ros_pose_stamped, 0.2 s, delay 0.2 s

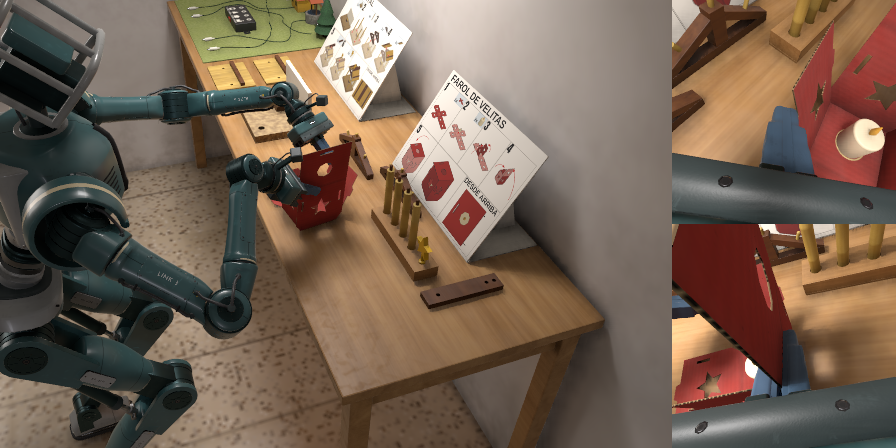R 556 -130 128, 81 17 -56, 10 -98 -15, 1. L 664 6 91, 33 -72 -61, -91 -42 1, 0. Base. Camera 96 -1240 1025, 33 70 -64, 91 -40 3
right_pose: {position: {x: 0.5564, y: -0.1305, z: 0.1277}, orientation: {x: -0.884, y: -0.013, z: -0.459, w: 0.089}}
right_gripper: {position: 0.0012}
left_pose: {position: {x: 0.6636, y: 0.0062, z: 0.0911}, orientation: {x: 0.758, y: -0.480, z: 0.370, w: 0.241}}
left_gripper: {position: 0.0000}
base: {forward: 0.0000, left: 0.0000, turn_left: 0.000}

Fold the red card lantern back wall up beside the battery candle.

right_pose: {position: {x: 0.5572, y: -0.1299, z: 0.1277}, orientation: {x: -0.884, y: -0.013, z: -0.459, w: 0.089}}
right_gripper: {position: 0.0000}
left_pose: {position: {x: 0.6607, y: 0.0053, z: 0.0911}, orientation: {x: 0.755, y: -0.485, z: 0.368, w: 0.243}}
base: {forward: -0.0001, left: 0.0000, turn_left: 0.000}
